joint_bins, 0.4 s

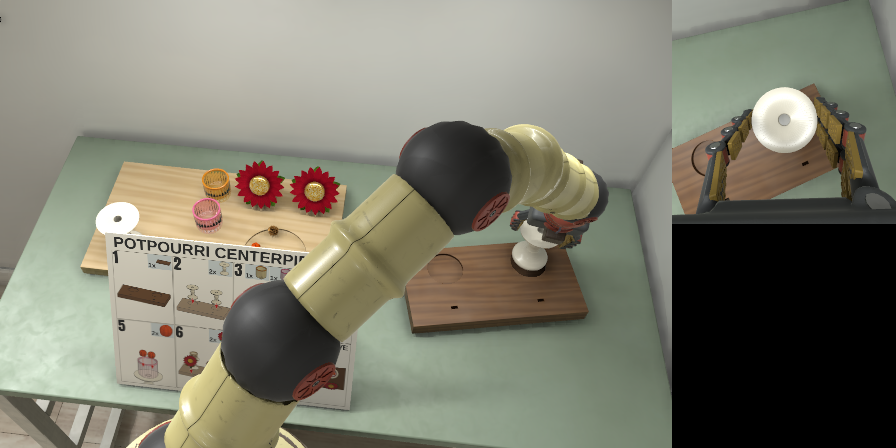R joints 48 38 17 81 35 27 116, 601 -517 134, 43 -9 -90, -21 -98 0, 80. Torso joints 250. Base. Camera -149 -169 1135, 59 3 -81, 8 -100 2

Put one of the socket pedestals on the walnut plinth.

129 131 131 127 133 125 121 116 128 128 128 128
